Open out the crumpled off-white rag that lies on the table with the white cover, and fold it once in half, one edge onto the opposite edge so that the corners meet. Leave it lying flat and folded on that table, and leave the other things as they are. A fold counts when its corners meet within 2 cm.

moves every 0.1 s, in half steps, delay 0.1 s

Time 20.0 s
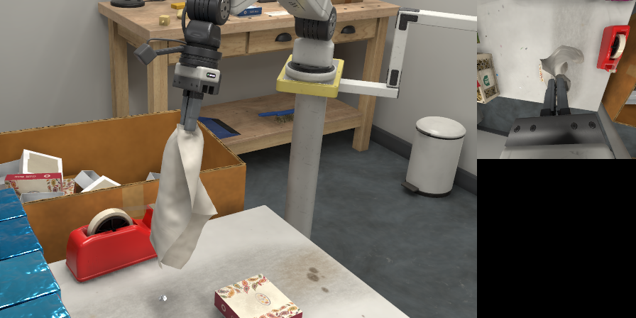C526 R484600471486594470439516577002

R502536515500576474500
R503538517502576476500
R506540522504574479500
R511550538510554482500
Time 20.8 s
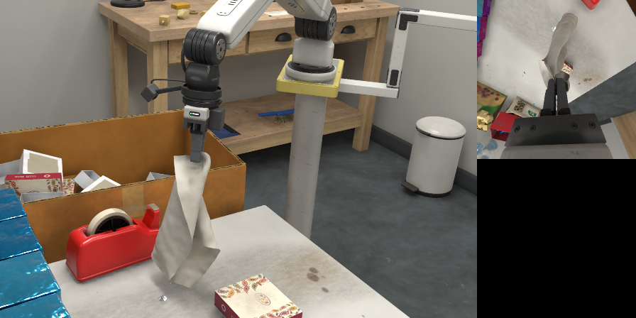C526 R488621485496599491522510597002

R539570579511500495500
R538570578508500498500
R537570576
R537570576
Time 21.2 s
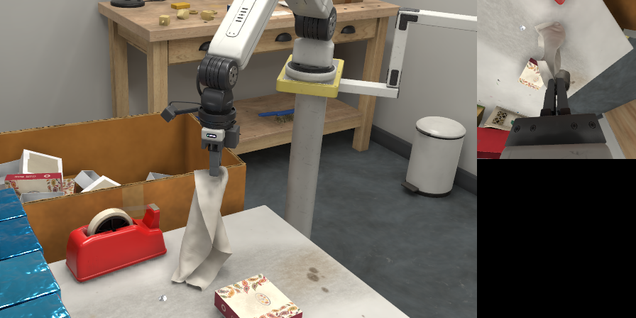C526 R496636502500600500523500597002

R537572576
R537572576
R537570576
R537570576
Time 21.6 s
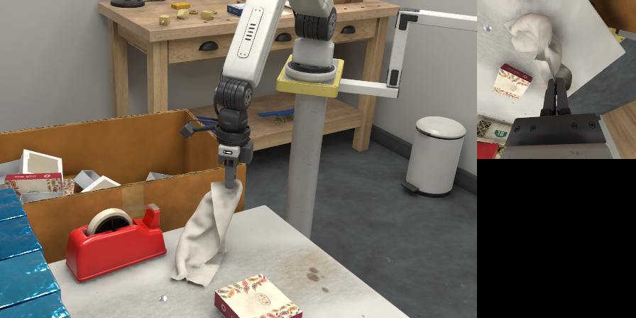C526 R504651518500600500523500597002

R537570576
R538570578
R538568578
R538568578
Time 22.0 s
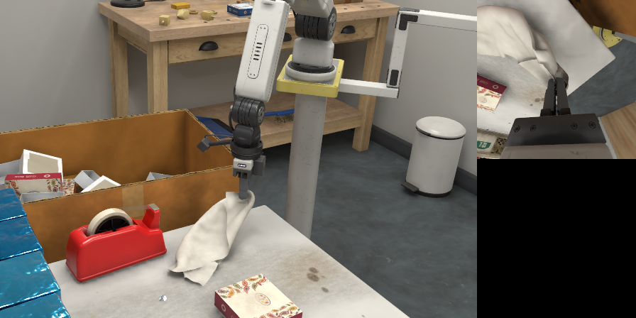C526 R512666534500600500522500597002

R538566578
R538564578
R536558574
R530544561
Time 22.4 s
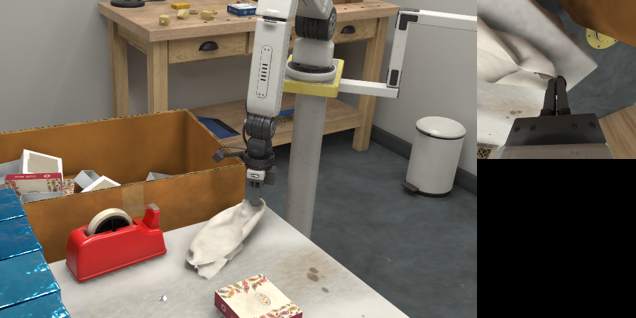C526 R520680551500600500523500597002

R523528545
R512514523
hold
hold
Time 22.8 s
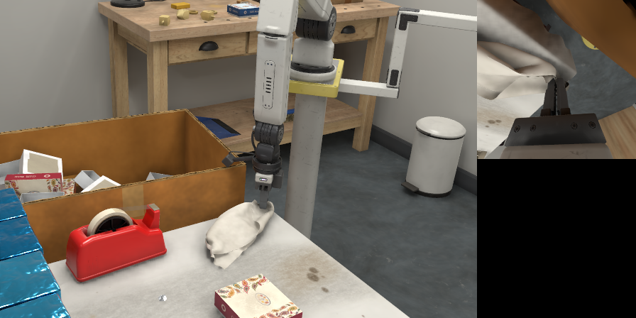C526 R525687561500600500522500597002

hold
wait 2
R500500500500500500526
hold
hold
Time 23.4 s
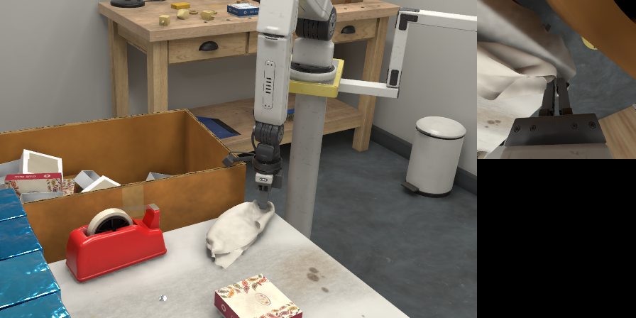C526 R525687561500600500522500597016

hold
R500488500
R499466498
R493450488500494500500
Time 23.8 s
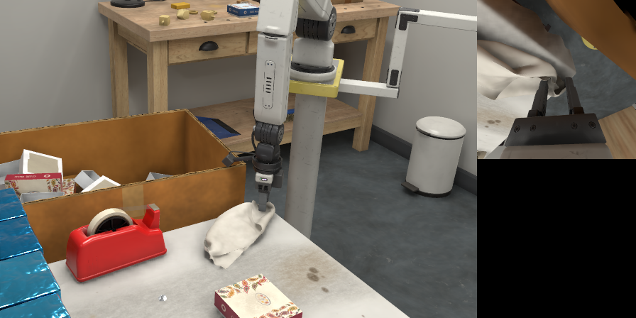C526 R525686561500600500522500597028

R483442475500486500500
R475452466500470500500
R474470462500450500500
R471486457500436500503
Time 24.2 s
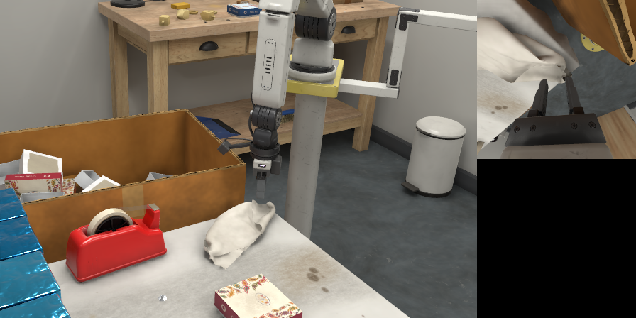C526 R522676556500600500511500599028

R464492449500430500500
R458494443500430500500
R457494442500432500500
R459494441500432500500
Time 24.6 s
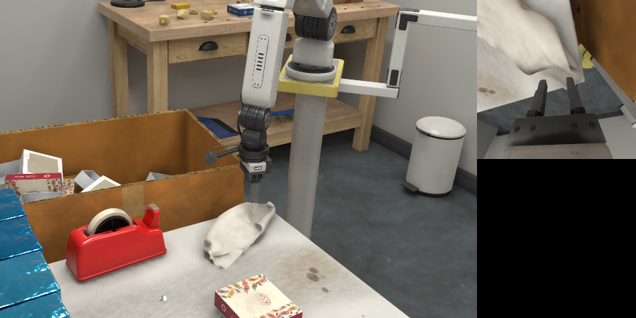C526 R514673546500600500463500593031

R460496442500430500500
R459494441500430500500
R459494441500430500500
R461494444500430500503
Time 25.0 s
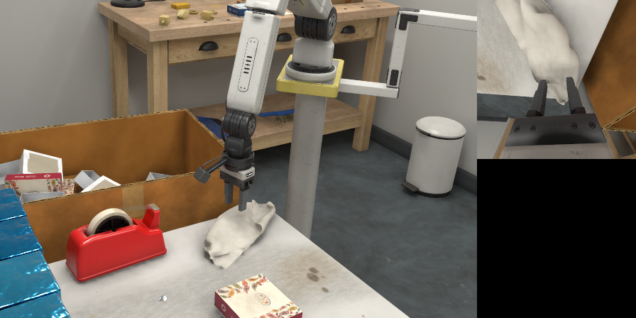C526 R506672533500600500422500563031

R466496453500430500500
R466502453498438501500
R464510449498452501500
R465520451500470500500
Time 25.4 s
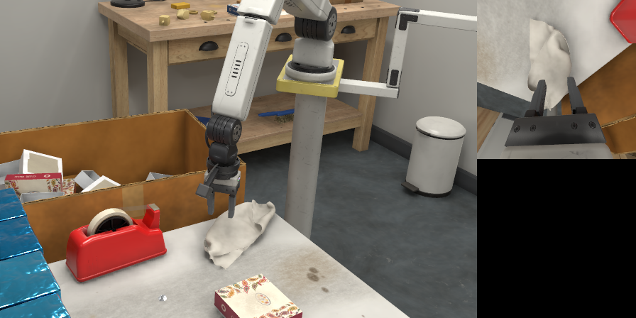C526 R498671522500600500402500519034

R469530458
R480528470
R490514487
hold
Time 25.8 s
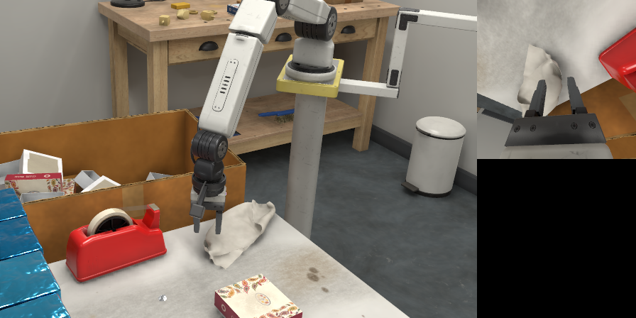C526 R492676513500600501400500505034

R500500500
hold
R498504497500494500496
R496512493500482500500
R496518490500474500500
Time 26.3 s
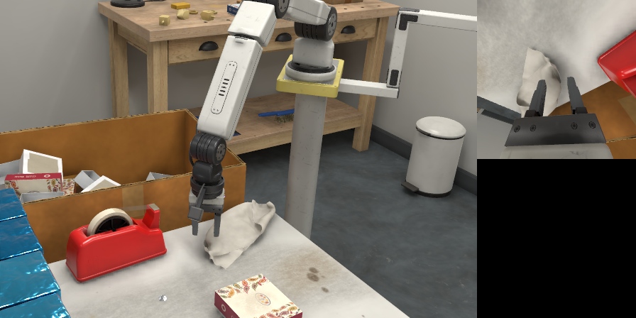C526 R491677512500600500400500504031

R495518489500472500500
R495518489500472500500
R494518490500472500500
R496520493500472500500
